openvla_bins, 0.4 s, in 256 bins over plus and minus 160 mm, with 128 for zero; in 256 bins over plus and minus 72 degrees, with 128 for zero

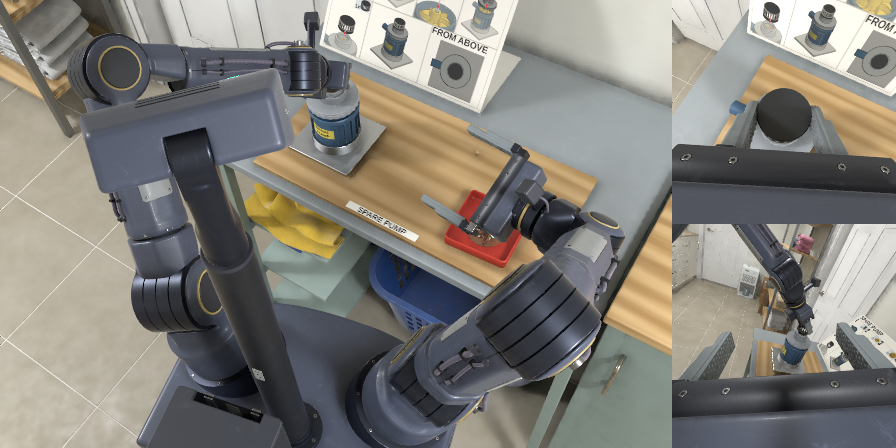R 170 -82 1103, -73 -49 48, 56 -83 0, 110. L -12 -285 1444, 21 -17 96, 97 14 -19, 53. Camera 1244, -8 -55 -83

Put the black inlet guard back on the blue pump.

128 128 128 128 128 128 255 129 132 135 128 127 127 100
